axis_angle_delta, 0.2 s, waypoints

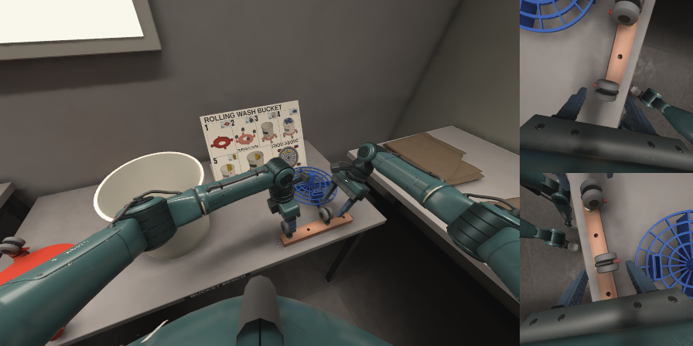R 537 -250 96, -19 38 -90, 94 34 -6, 69. L 477 -86 99, 1 -18 -98, -93 -35 6, 69. Base. Head 0 42. Camera 113 0 629, 74 0 -67, 0 -100 0

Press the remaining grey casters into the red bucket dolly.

right position: -0.4 1.0 -2.2; rotation: -0.04 -0.95 -0.31 0.1
left position: 0.0 -0.6 -2.4; rotation: -0.92 0.27 0.27 0.2
base: 0.0 0.0 0.0
head: 0.0 -0.1
